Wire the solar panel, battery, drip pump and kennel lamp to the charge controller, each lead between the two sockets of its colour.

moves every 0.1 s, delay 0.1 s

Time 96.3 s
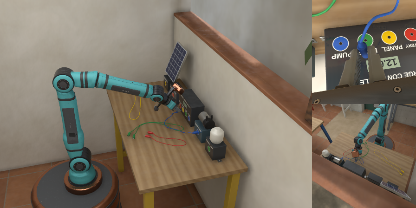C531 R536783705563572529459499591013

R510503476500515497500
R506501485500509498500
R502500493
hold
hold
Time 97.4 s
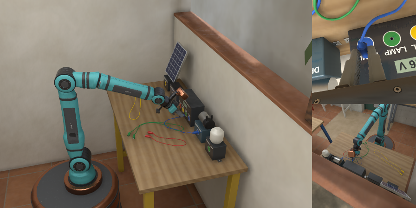C531 R540788698563575518473500596013

R505518502496502514500
R509513502497502511500
R512508504
R514503504
R513500504
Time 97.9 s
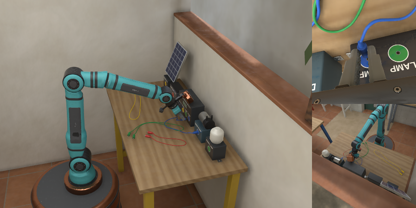C531 R544794700551585513475500597013

R512498504
R511497503
R513498504
R512499503
R509499503
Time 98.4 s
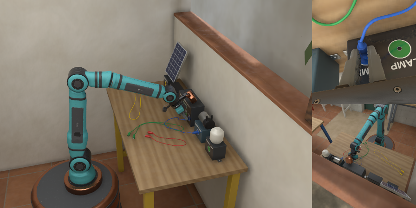C531 R548794701550586513475500597013

hold
R508500502
hold
hold
R505500501
R502500500
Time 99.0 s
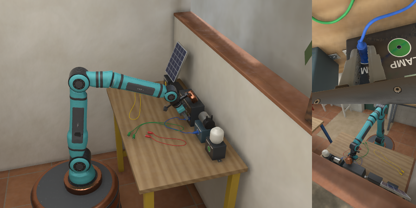C531 R548794701549587512475500597013

R499500499
R498500499
R498500499
hold
hold
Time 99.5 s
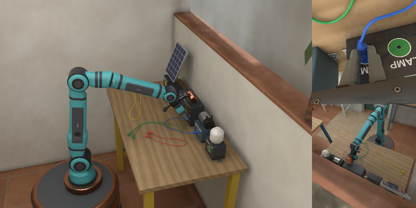C531 R548794701551585513475500597013

R498500499500500500518
hold
hold
hold
hold
hold
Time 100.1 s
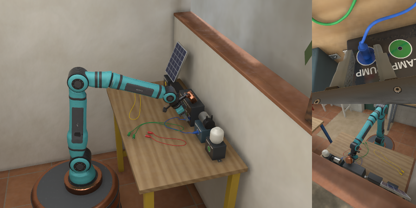C531 R548794701551585513475500597031

hold
R495490499
R489481497500501500500
R477469493500506499500
R467464490500512499500
R462469488500518498500
R461479488500523497500
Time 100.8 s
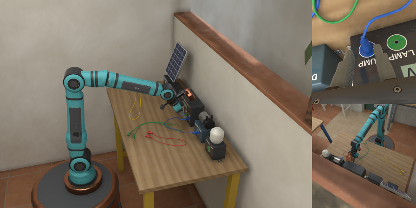C531 R541786698552585509482500598031

R463488488500525497500
R464492488500526496500
R464493488499526496500
R464494487499526497500
R463494487499526497500
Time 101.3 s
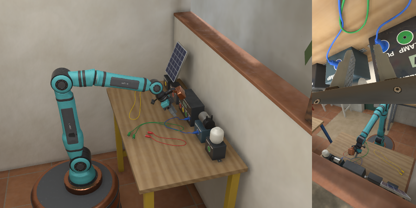C531 R526781693556582491517500599031

R463495487499526497500
R463496487498526497500
R463498487498526497500
R463499488498526497500
R462501488498527497500
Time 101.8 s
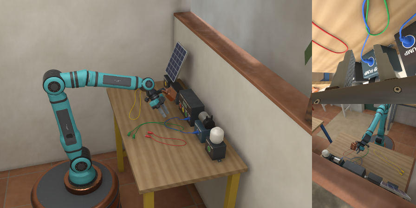C531 R512780688552580470550500586031

R461502488498527498500
R461503487497527498500
R461505488497526498500
R461507488497526498500
R460508488497526499500
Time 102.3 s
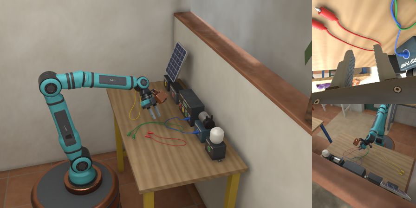C531 R496782683541577450578500563031

R460509488497526499500
R459510489497526500500
R459511489497526500500
R459512489497527500500
R459513490497527500500
